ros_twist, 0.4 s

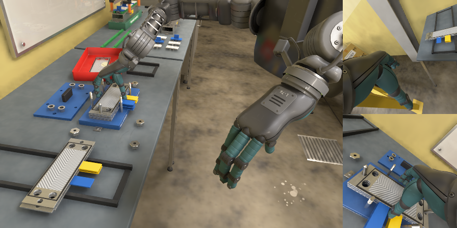R 521 -365 53, 2 1 -100, 76 -65 1, 82, tips 15 -3 126, 24 94 125, 6 94 126, -10 43 56. L 496 235 229, 0 0 -100, -100 0 0, 96, tips 15 12 123, 21 -106 124, 4 -106 125, -12 -107 122. Base. Camera 792 433 533, -46 -69 -56, -85 53 5

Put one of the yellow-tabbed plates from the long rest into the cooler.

right_twist: {linear: {x: 0.040, y: 0.048, z: 0.122}, angular: {x: 0.00, y: 0.00, z: 0.00}}
right_gripper: {position: 0.083}
right_thumb: {thumb_x: -0.003, thumb_y: 0.002, thumb_z: -0.003}
right_index: {index_x: 0.000, index_y: 0.004, index_z: 0.000}
right_middle: {middle_x: 0.000, middle_y: 0.004, middle_z: 0.000}
right_ring: {ring_x: 0.000, ring_y: -0.003, ring_z: 0.014}
left_twist: {linear: {x: 0.000, y: 0.000, z: 0.000}, angular: {x: 0.00, y: 0.00, z: 0.00}}
left_gripper: {position: 0.096}
left_thumb: {thumb_x: 0.000, thumb_y: 0.000, thumb_z: 0.000}
left_index: {index_x: 0.000, index_y: 0.000, index_z: 0.000}
left_middle: {middle_x: 0.000, middle_y: 0.000, middle_z: 0.000}
left_ring: {ring_x: 0.000, ring_y: 0.000, ring_z: 0.000}
cmd_vel: {linear: {x: 0.000, y: 0.000}, angular: {z: 0.000}}
